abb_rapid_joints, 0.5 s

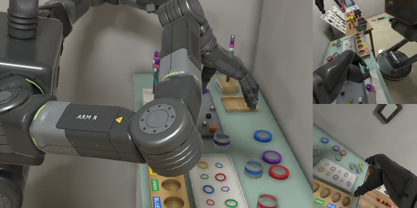R joints 111 35 -72 114 -106 101 -106, 471 -98 1055, 0 0 -100, 100 0 0, 96, tips 15 -12 123, 21 106 124, 4 106 125, -13 107 122, -28 104 102. L joints 117 71 -113 100 138 -81 -55, 369 291 909, -37 -3 -93, -8 100 0, 6, tips 15 -33 124, 15 -64 126, 6 -44 70, -10 -41 62, -22 -40 56. Torso joints 204. Base. Camera 235 -1071 1584, 8 87 -48, 100 -7 4
T_ROB_R: MoveAbsJ [111.3,35.1,-72.2,114.0,-105.9,101.0,-105.6], vmax, fine, tool0;
T_ROB_R: g_MoveTo 96.0;
T_ROB_R: Set_thumb [14.9,-12.0,123.1];
T_ROB_R: Set_index [21.1,105.6,124.2];
T_ROB_R: Set_middle [3.9,106.3,125.3];
T_ROB_R: Set_ring [-12.6,106.7,121.6];
T_ROB_R: Set_little [-28.2,104.4,102.2];
T_ROB_L: MoveAbsJ [116.9,70.7,-112.6,100.3,137.8,-81.5,-55.2], vmax, fine, tool0;
T_ROB_L: g_MoveTo 6.2;
T_ROB_L: Set_thumb [15.0,-32.7,124.5];
T_ROB_L: Set_index [15.3,-63.6,125.7];
T_ROB_L: Set_middle [6.4,-44.1,69.8];
T_ROB_L: Set_ring [-9.7,-41.2,62.1];
T_ROB_L: Set_little [-21.7,-40.0,55.8];
Set_torso [204.3];
Set_base [0.0,0.0,0.0];

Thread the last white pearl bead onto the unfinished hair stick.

T_ROB_L: MoveAbsJ [116.7,70.8,-112.6,100.4,137.7,-81.3,-55.4], vmax, fine, tool0;
T_ROB_L: g_MoveTo 13.4;
T_ROB_L: Set_thumb [14.9,-27.7,124.4];
T_ROB_L: Set_index [15.4,-67.4,125.6];
T_ROB_L: Set_middle [6.4,-44.1,72.8];
T_ROB_L: Set_ring [-9.7,-41.2,64.2];
T_ROB_L: Set_little [-21.6,-40.0,57.0];
Set_base [-0.1,-0.1,0.0];
